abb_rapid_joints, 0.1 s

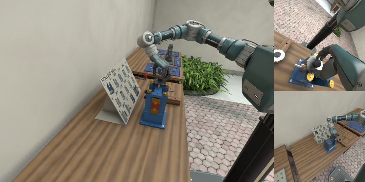R joints 107 42 -112 85 -47 104 53, 471 -185 1013, -1 1 -100, -98 22 1, 37, tips 15 21 124, 24 72 125, 6 72 125, -10 40 65, -22 39 59. Torso joints 684. Base. Camera 533 618 1362, 7 -87 -49, -99 -12 8
MoveAbsJ [107.1,41.8,-112.3,84.6,-46.5,103.7,53.0], vmax, fine, tool0;
g_MoveTo 36.6;
Set_thumb [14.6,20.8,124.0];
Set_index [23.6,72.3,125.3];
Set_middle [6.3,72.4,125.0];
Set_ring [-10.0,40.3,65.1];
Set_little [-21.7,39.1,58.8];
Set_torso [684.2];
Set_base [0.0,0.0,0.0];

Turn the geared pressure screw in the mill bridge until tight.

MoveAbsJ [109.7,36.4,-115.6,86.6,-53.5,109.3,32.8], vmax, fine, tool0;
g_MoveTo 36.8;
Set_thumb [14.6,20.9,124.0];
Set_middle [6.3,72.3,125.0];
Set_ring [-10.0,40.2,65.9];
Set_little [-21.4,39.2,58.9];
Set_base [-0.1,0.0,0.0];
